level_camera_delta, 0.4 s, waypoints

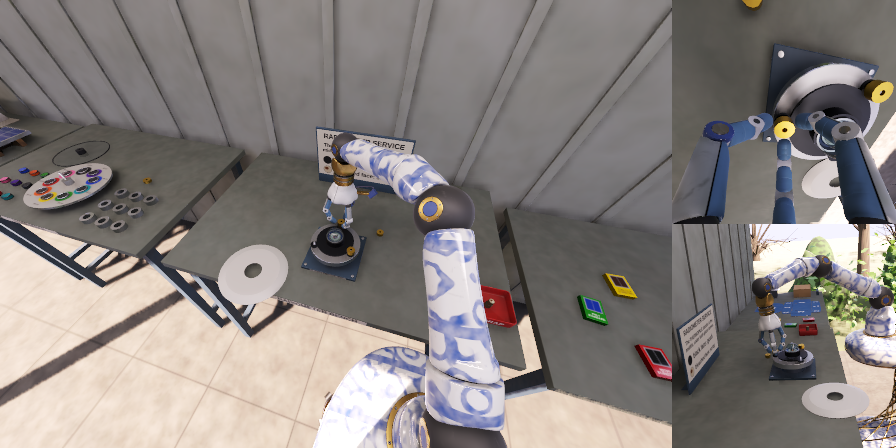R 18 580 538, -3 99 -12, -59 -11 -80, 30, tips 0 -23 146, 20 12 146, -20 12 147. Base. Head 17 48. Camera 672, 0 74 67, 100 0 0

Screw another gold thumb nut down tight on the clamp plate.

R501504500502427508501t500501500i500500500m499500500 B500500500 E499500
